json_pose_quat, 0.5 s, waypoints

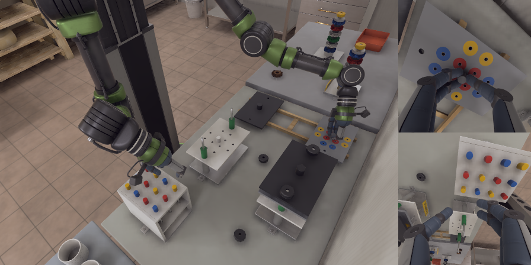R 403 -294 243, -2 25 -97, -96 -27 -5, 44, tips 0 -31 145, 12 30 147, -12 30 147. L 688 289 40, 0 0 -100, 50 -87 0, 5, tips 0 10 143, 12 -11 145, -12 -12 145. Base. Camera 750 -504 800, -48 48 -73, 77 64 -9
{"right": {"position": [0.403, -0.294, 0.243], "rotation": [0.093, -0.793, 0.596, 0.082], "gripper": 0.044, "thumb": [0.000, -0.031, 0.145], "index": [0.012, 0.030, 0.147], "middle": [-0.012, 0.030, 0.147]}, "left": {"position": [0.688, 0.289, 0.040], "rotation": [0.001, -0.966, -0.259, 0.000], "gripper": 0.005, "thumb": [0.000, 0.010, 0.143], "index": [0.012, -0.011, 0.145], "middle": [-0.012, -0.012, 0.145]}, "base": [0.000, 0.000, 0.000]}

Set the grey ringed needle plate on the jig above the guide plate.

{"left": {"position": [0.674, 0.239, 0.067], "rotation": [0.001, -0.966, -0.258, 0.000], "gripper": 0.000, "thumb": [0.000, 0.002, 0.138], "index": [0.012, -0.003, 0.142], "middle": [-0.012, -0.003, 0.142]}, "base": [0.000, -0.001, 0.000]}
